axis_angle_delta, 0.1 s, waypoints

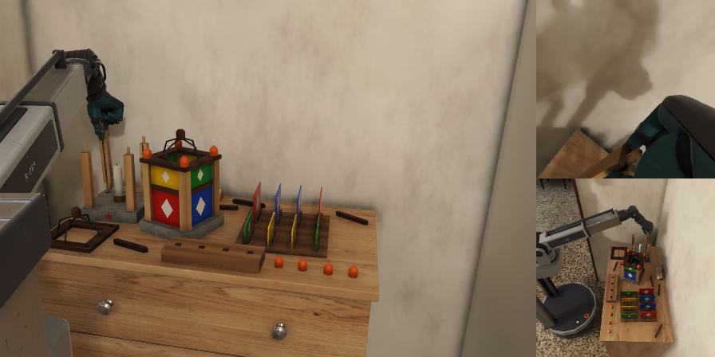R 833 7 1150, 2 0 -100, 98 -21 2, 0, tips 15 36 122, 16 66 123, 7 33 70, -8 28 64, -17 31 56. Base. Camera -509 -372 1492, 94 -5 -33, -4 -100 3

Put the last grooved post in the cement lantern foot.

rotation: 0.51 0.17 -0.84 0.7; thumb: 0.2 1.1 -0.4; index: 0.1 -1.2 -0.2; middle: 0.0 0.0 0.0; ring: 0.0 0.0 0.0; little: 0.0 0.0 0.1
base: 0.0 0.0 0.0
